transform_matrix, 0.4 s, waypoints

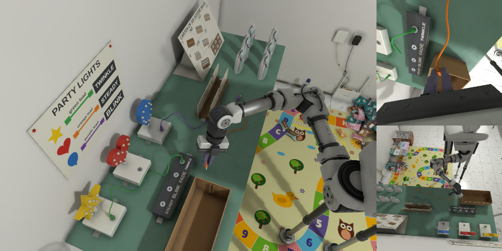R 698 -61 169, 9 30 -95, -90 -39 -21, 11. Base. Camera 630 452 1105, 16 -57 -80, -96 -28 0
matrix: 0.433 -0.897 0.090 0.698 -0.870 -0.390 0.302 -0.061 -0.236 -0.209 -0.949 0.169; gripper: 0.011
base: 0.000 0.000 0.000

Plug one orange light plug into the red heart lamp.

matrix: 0.621 -0.717 0.317 0.775 -0.756 -0.654 0.003 -0.026 0.206 -0.242 -0.948 0.176; gripper: 0.000
